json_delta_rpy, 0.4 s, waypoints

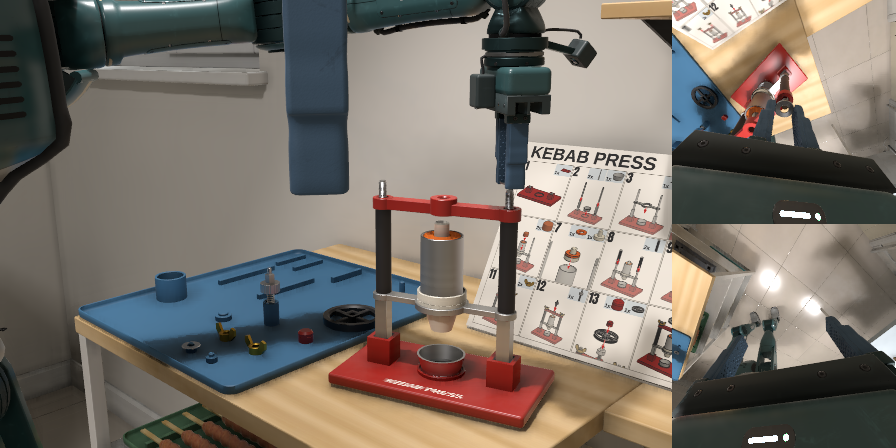R 378 -325 383, 0 0 -100, 0 -100 0, 110. L 595 176 272, 0 0 -100, 4 -100 0, 24. Base. Camera 376 -652 425, 3 97 -24, 100 -3 -2

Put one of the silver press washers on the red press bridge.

{"left": {"position": {"x": -2.4, "y": -0.9, "z": -10.9}, "grip": 0.13}}
